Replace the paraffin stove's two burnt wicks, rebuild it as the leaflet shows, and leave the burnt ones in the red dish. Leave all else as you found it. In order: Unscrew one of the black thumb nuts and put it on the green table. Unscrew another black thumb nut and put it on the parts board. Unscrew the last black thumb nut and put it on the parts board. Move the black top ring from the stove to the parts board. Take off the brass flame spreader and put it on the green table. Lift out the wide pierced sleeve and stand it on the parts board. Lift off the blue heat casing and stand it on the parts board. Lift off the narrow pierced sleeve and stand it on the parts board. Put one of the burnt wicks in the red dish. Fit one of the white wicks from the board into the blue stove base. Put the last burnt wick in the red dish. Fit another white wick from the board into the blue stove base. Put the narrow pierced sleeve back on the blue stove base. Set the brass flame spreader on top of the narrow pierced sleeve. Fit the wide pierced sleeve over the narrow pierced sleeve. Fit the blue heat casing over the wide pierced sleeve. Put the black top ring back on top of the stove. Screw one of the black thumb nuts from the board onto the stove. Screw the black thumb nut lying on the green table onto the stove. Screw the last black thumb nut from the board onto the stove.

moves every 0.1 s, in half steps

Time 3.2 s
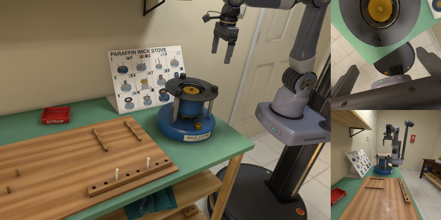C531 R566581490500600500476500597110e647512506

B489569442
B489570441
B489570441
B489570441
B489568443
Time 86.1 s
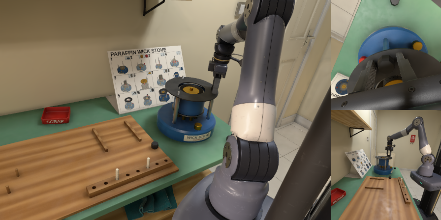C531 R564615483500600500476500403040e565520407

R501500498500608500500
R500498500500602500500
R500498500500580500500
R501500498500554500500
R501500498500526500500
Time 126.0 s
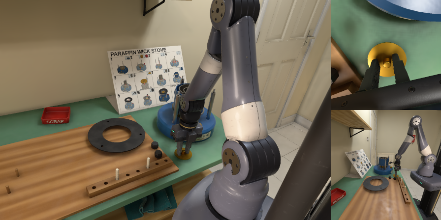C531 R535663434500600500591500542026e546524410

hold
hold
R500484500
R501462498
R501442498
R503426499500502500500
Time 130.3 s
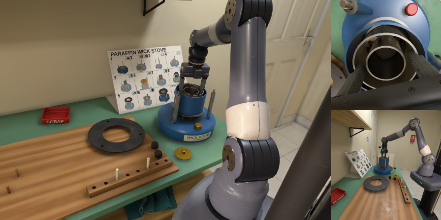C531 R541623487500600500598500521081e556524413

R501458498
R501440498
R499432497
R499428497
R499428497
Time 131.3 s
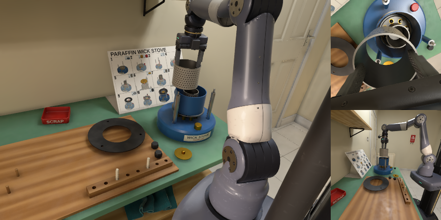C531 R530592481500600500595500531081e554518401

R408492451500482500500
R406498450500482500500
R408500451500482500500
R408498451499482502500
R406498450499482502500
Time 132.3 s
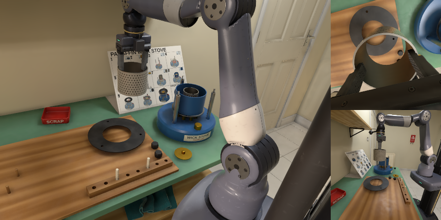C531 R478591454501600500580499561081e536520395

R408500451501482503500
R409504452500482500500
R411512453500480500500
R411524453499478502500
R415532454499478502500
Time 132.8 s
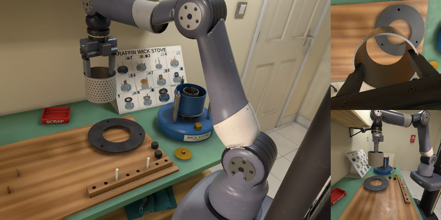C531 R452594441501600500567500575081e522526395

R420544457499478502500
R427556462501478503500
R435570467502480501500
R447580472500484500500
R458588477499486502500
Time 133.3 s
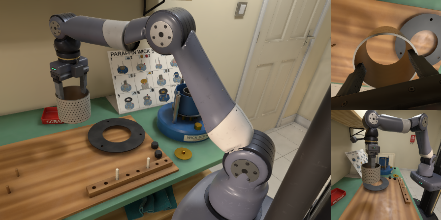C531 R432612431501600500551499586081e507537394

R471594483499488502500
R482598488500490500500
R488598492502490501500
R495582497501490503500
R500562500499494502500
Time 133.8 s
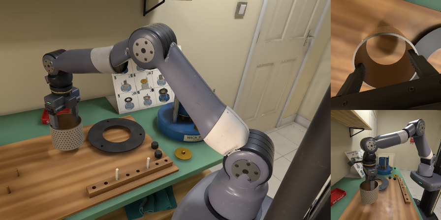C531 R426638428500600500541500591081e498547396

R503542502500498500500
R504528501
R503512499
R502504501
hold
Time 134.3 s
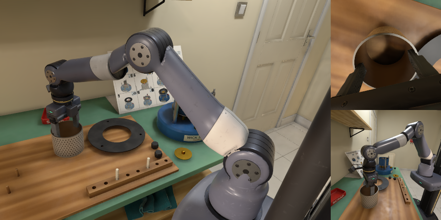C531 R426645428500600500540500591081e497550397

R502506501500500500490
hold
hold
R503496499
hold
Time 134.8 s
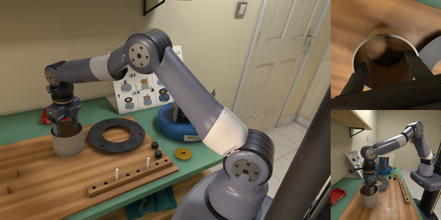C531 R426646428500600500540500591071e496550397

hold
hold
hold
R503498499
R504498501
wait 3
R503478499
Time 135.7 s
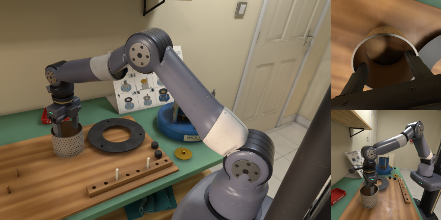C531 R427645428500600500540500591071e497550397

R503454499
R504432501500504500500
R509420504500508500500
R524410514499510502500
R541410522500514500460
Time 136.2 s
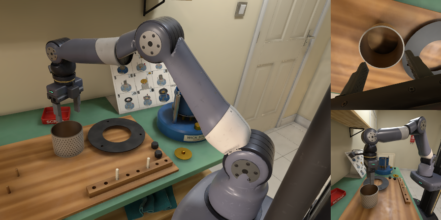C531 R430625430499600500546500589070e502542395

R560422532500518500460
R573438538498520499460
R583450545498526499460
R586464547500530500500
R591476551500530500500
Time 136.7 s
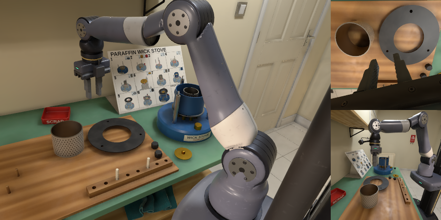C531 R451611442499600500566501575025e518530397

R593484552500528500500
R593488552501526498500
R595492553501524498500
R595498553500524500500
R593500552500522500500
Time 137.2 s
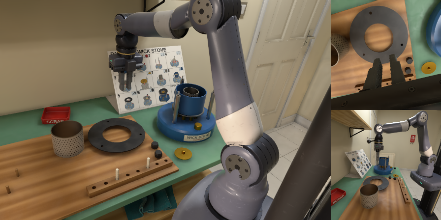C531 R476609457499600500582501557017e532523399

R594498550501522498500
R594498550501522498500
R593498552500522500500
R593500552500522500500
R593498552501522498500
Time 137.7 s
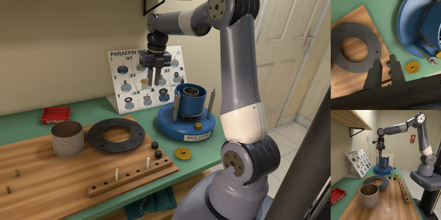C531 R502609471499600500592501538017e542521402

R593498552501522498500
R590498550500522500500
R583500545500520500500
R565500536501516498500
R544500524501510498500
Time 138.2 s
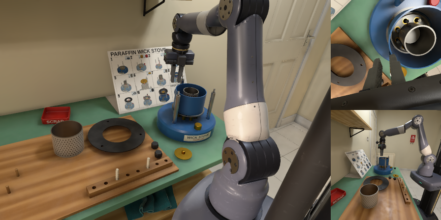C531 R523609483500600500598500521017e550522407

R522500510
R508498503500502500500
hold
hold
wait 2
R498500499
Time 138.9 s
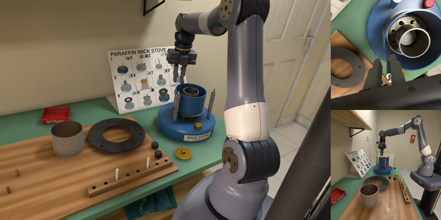C531 R525609484500600500598500520017e551522408

hold
R499500497
hold
hold
hold
R500514500
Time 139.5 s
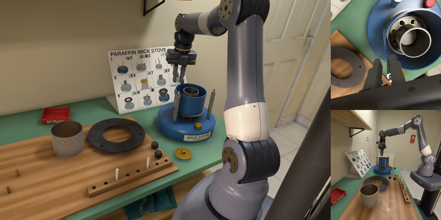C531 R524609484500600500598500520017e551522408

R500528500
R503536499
R503538499
R500536500
R500532500
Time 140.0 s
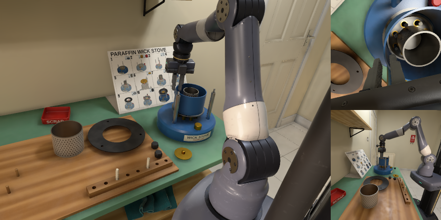C531 R524619484500600500598500520017e550524411

R501528498
R501524498
R501514498
hold
hold
R500498500500500500483
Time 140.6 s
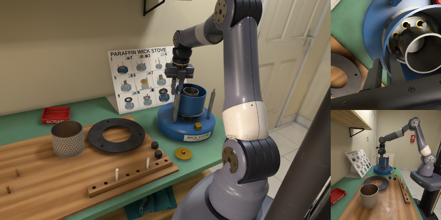C531 R525624484500600500598500520017e549525413

hold
hold
hold
hold
hold
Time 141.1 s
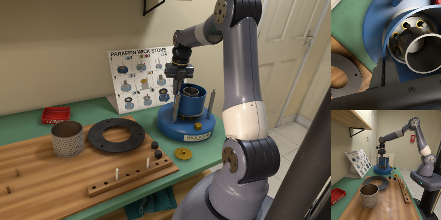C531 R524624484500600500598500520003e549525413

R501478498
R501456498
R501434498501496498500
R501418498501494498500
R502404497500492500500
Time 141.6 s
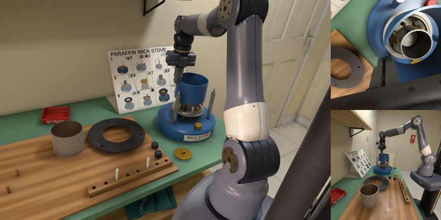C531 R524608484500600500597500523003e550522408

R498400492500490500500
R480418472500486500500
R460442447500482500500
R444468429501480498500
R437488418499482497500
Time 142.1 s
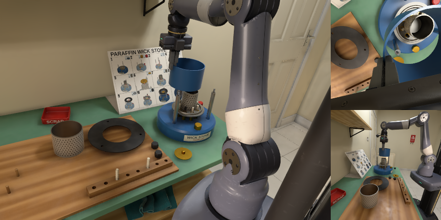C531 R515591472500600501593500537003e551517397

R435498417498482499500
R437500418499482502500
R434500415499482502500
R434498415500482500500
R435498417500482500500
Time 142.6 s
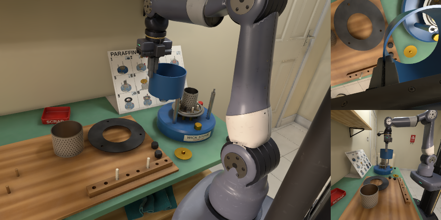C531 R496592448500600500585500553003e549514386

R437498418500482500500
R437498418500482500500
R435498417500482500500
R436500419499482502500
R436502419497482501500
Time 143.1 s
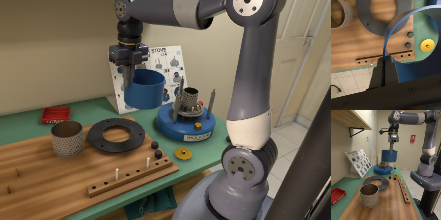C531 R478592426500600500574500567003e547513379

R436506419498482499500
R436512419500480500500
R437522420500478500500
R440532424500478500500
R444546429499478502500
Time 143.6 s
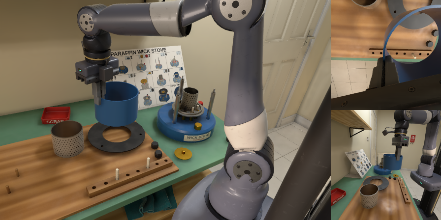C531 R460598404500600500560500580003e538515376

R449558435499476502500
R455570444500480500500
R461580453500484500500
R471590464500488500500
R480596472500488500500
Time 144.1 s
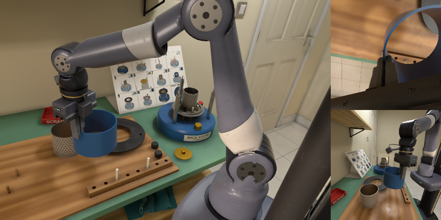C531 R450620390500600500545500589003e524521375

R486600481502488501500
R492598490502490501500
R498582496500492500500
R500566500500494500500
R503542502
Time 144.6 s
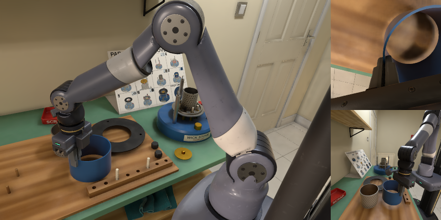C531 R448644387500600500538500593003e511529376

R503526502
R503512502
R503506499500500500514
hold
hold
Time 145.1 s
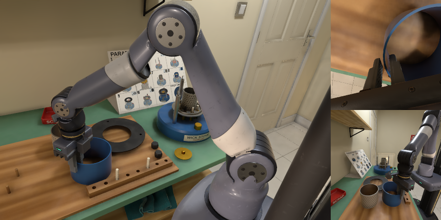C531 R448647387500600500538500593017e509530376

R502498501
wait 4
R503498502
hold
hold
hold
R502478501
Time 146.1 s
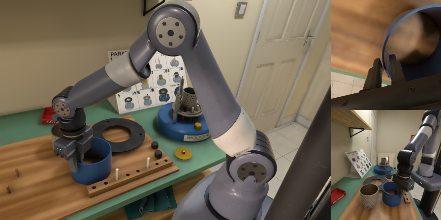C531 R448647388500600500538500593017e509530376

R503454502
R506434502500502500500
R508420506500506500500
R518410517500512500500
R532410531500514500540
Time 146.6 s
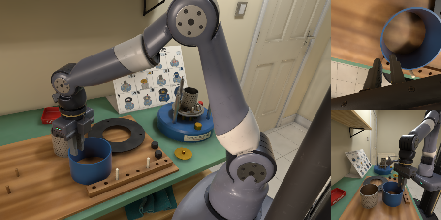C531 R450628389500600500542500591017e519523375

R546418547500516500540
R557434559500520500540
R566450567500526500540
R568464571500528500540
R570474575500530500535
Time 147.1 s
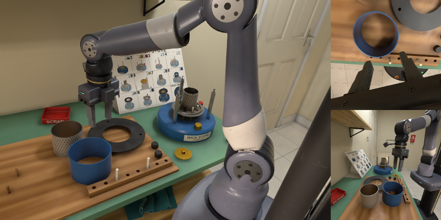C531 R465611406499600500560500580056e536516378

R574482577501528498500
R575490578501526498500
R575494578501524498500
R574498577501522498500
R574500577500520500500
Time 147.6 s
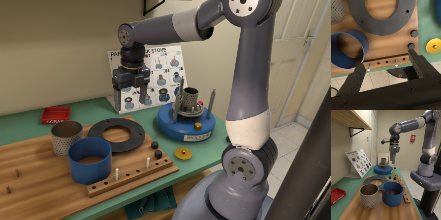C531 R485609427500600500578500563082e546514381

R572500579500520500500
R574500580501522498500
R575500578501522498500
R574500577501522498500
R572500579501522498500
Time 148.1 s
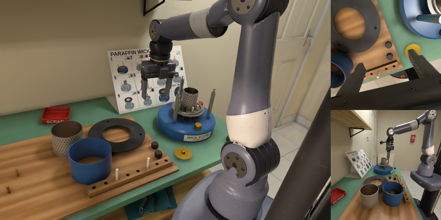C531 R505609449500600500589501545082e550514387

R571500578501520498500
R572498579501520498500
R574500577500522500500
R575500578502522501500
R572500576503522499500
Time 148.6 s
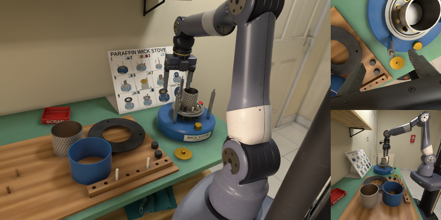C531 R525609470499600500597501526082e553517397

R570500575501520498500
R566500570501518498500
R553500554501516498500
R535498535501510498500
R516498515500504500500
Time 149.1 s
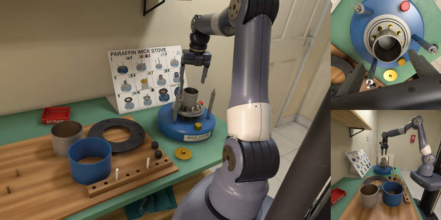C531 R540609486500600500599500511082e556521408

hold
hold
hold
R500500500
R500502500
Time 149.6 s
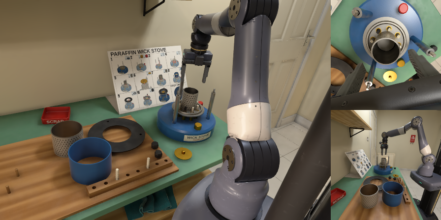C531 R541609487500600500599500510082e557522409

R501516498
R501532498
R500542500
R500542500
R501540498
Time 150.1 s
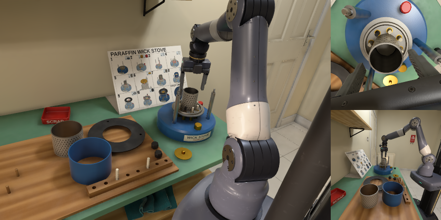C531 R541618487500600500599500510082e556523412

R501536498
R501534498
R500528500
R500516500
hold
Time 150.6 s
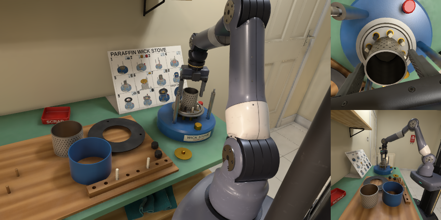C531 R541626487500600500599500510082e555525415

hold
R501498498501502498494
hold
R501498498500500500494
hold
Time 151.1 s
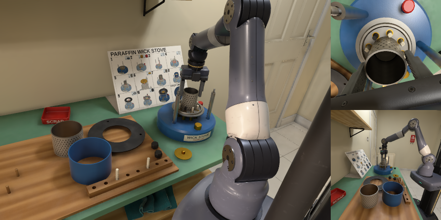C531 R541626487500600500600500510070e555525415

R501500498502500501494
hold
R500500500500500500494
R500500500
hold
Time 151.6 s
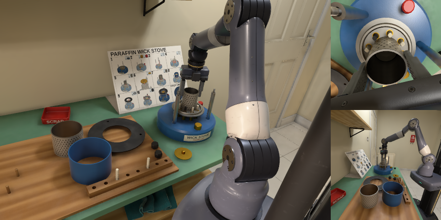C531 R541626487500600500600500510066e555525415

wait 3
R499502497
hold
hold
R499482497
R499458497
R501432498500496500500
R499418497500494500500
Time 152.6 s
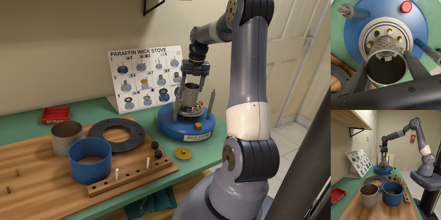C531 R541617487500600500599500511066e556523411

R497404493500490500500
R492402487500486500500
R474418464500482500500
R455444437500480500500
R444470422500480500500
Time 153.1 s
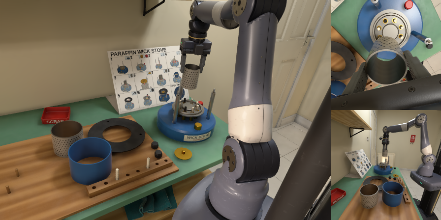C531 R535595479500600501597499525066e556517399

R438488416497480501500
R437498413497480501500
R437500413499480502500
R436500415499480502500
R436502415500480500500
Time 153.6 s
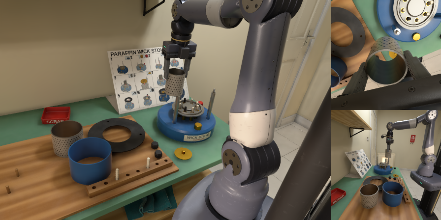C531 R518594456500600500590500543066e556513383

R436506415500478500500
R436512415499476502500
R438522416499476502500
R440532417499476502500
R444546422497474501500
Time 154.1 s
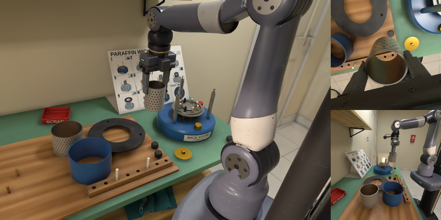C531 R500599433500600501579499562066e556511375

R447558431497474501500
R453572440499478502500
R462582449500482500500
R470592459500484500500
R477598470499486502500
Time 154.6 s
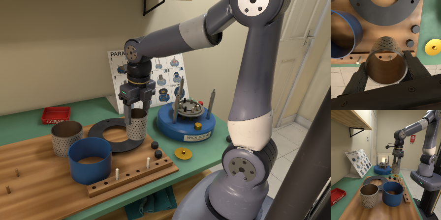C531 R488619417501600501564499576066e547513378

R483602482499488502500
R491602489499488502500
R496586495500490500500
R499568497502492501500
R501546498
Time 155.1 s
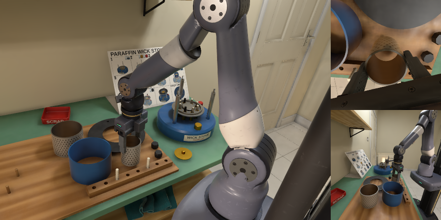C531 R486644413500600500556500583066e531519386

R502530501
R502514501
R502508501500500500515
hold
hold
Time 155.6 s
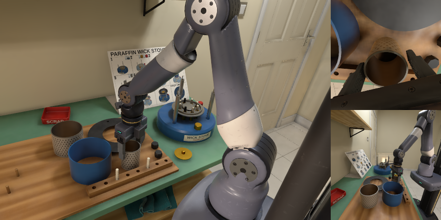C531 R486649413500600500556500583081e528521388

hold
hold
R503498499
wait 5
R502498501
hold
hold
hold
R502478501
